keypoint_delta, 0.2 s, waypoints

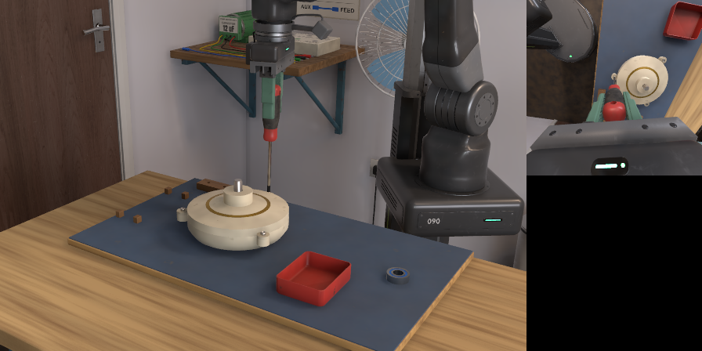R 18 310 1137, -1 100 0, -31 0 -95, 31. Camera 529, 0 36 93, 100 -1 0

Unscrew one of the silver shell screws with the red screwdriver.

R500503502478499492525500508
